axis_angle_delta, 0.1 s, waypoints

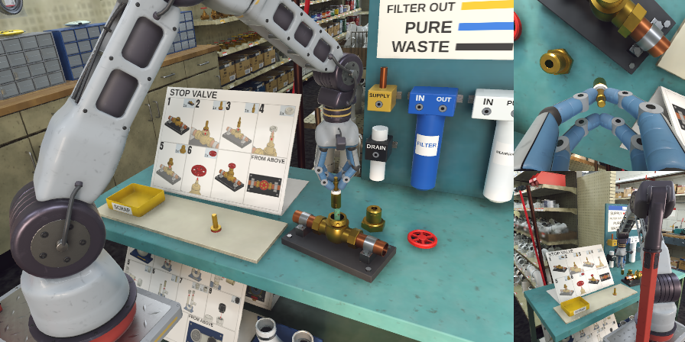R 799 -290 94, 0 0 -100, -43 90 0, 5, tips 19 -8 147, 18 13 147, -18 5 145, -18 -5 145. Camera 21 -535 514, 78 46 -43, 47 -88 -7

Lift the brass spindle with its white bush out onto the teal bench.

position: 0.7 0.3 -1.3; rotation: -0.27 -0.82 0.51 0.5; gripper: 0.0; thumb: 0.0 1.9 -1.0; index: 0.0 -2.8 -1.4; middle: 0.0 -2.1 -1.3; ring: 0.0 2.2 -1.3
